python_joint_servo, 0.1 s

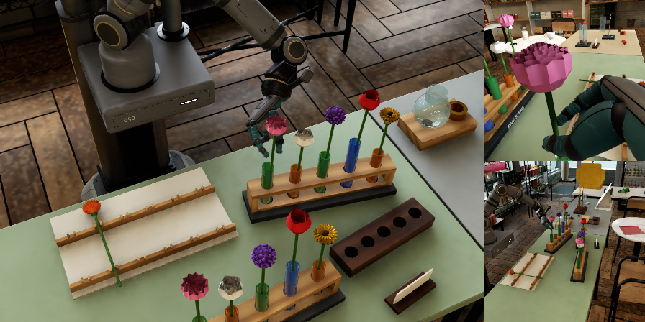R joints -40 29 4 101 112 -72 8, 511 180 189, 76 -2 -65, 0 -100 2, 8, tips 13 24 105, 13 54 106, 5 36 61. Torso joints 492. Base. Camera 1240 -207 1102, -60 26 -75, 40 92 0
arm.servo_j([-0.705, 0.511, 0.070, 1.762, 1.960, -1.251, 0.136])
arm.gripper.move(0.008)
arm.move_thumb(0.013, 0.024, 0.105)
arm.move_index(0.013, 0.054, 0.106)
arm.move_middle(0.005, 0.036, 0.061)
torso.move(0.492)
base.move(0.000, 0.000, 0.000)

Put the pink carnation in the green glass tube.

arm.servo_j([-0.709, 0.498, 0.073, 1.774, 1.964, -1.257, 0.137])
arm.gripper.move(0.009)
arm.move_middle(0.005, 0.036, 0.062)
